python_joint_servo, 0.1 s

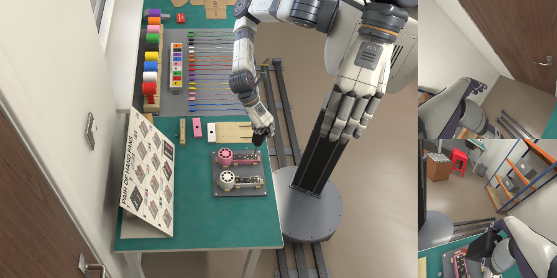R joints -47 43 11 130 70 -61 -62, 219 -261 227, -2 0 -100, 33 94 0, 36, tips 8 20 124, 23 69 125, 8 72 125, -10 44 55, -22 42 51. L joints 127 -3 -83 49 -95 95 -128, 597 -68 831, 0 0 -100, -100 0 0, 96, tips 15 12 123, 21 -106 124, 4 -106 125, -13 -107 122, -28 -104 102. Torso joints 932. Base. Camera 1110 -102 1342, -55 -23 -80, -41 91 2
right.servo_j([-0.819, 0.752, 0.186, 2.269, 1.222, -1.058, -1.075])
right.gripper.move(0.036)
right.move_thumb(0.008, 0.020, 0.124)
right.move_index(0.023, 0.069, 0.125)
right.move_middle(0.008, 0.072, 0.125)
right.move_ring(-0.010, 0.044, 0.055)
right.move_little(-0.022, 0.042, 0.051)
left.servo_j([2.208, -0.056, -1.441, 0.856, -1.663, 1.664, -2.234])
left.gripper.move(0.096)
left.move_thumb(0.015, 0.012, 0.123)
left.move_index(0.021, -0.106, 0.124)
left.move_middle(0.004, -0.106, 0.125)
left.move_ring(-0.013, -0.107, 0.122)
left.move_little(-0.028, -0.104, 0.102)
torso.move(0.932)
base.move(0.000, 0.000, 0.000)

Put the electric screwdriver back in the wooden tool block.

right.servo_j([-0.794, 0.741, 0.189, 2.297, 1.188, -1.069, -0.987])
right.gripper.move(0.020)
right.move_thumb(0.014, 0.055, 0.113)
right.move_index(0.021, 0.053, 0.120)
right.move_middle(0.006, 0.056, 0.120)
left.servo_j([2.208, -0.054, -1.441, 0.860, -1.663, 1.663, -2.232])
